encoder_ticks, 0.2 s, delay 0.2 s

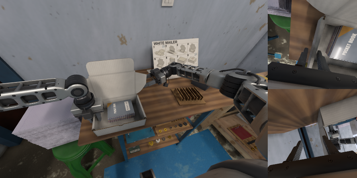R joints 71 48 -86 60 -21 74 -96, 527 -189 951, -1 95 -31, -100 2 8, 62. L joints 87 34 -99 112 84 -81 77, 384 100 890, 0 0 -100, -2 -100 0, 28. Torso joints 407. Base. Head -15 42. Camera 121 -21 1287, 72 -19 -67, -26 -97 0
2856,2592,1072,2735,1807,2887,954,62,3039,2439,923,3321,3001,1124,2925,28,407,0,0,2048,1878,2526

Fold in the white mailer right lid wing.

2841,2649,1076,2866,1799,2816,974,62,3035,2439,921,3319,2997,1127,2925,0,407,0,0,2048,1879,2526
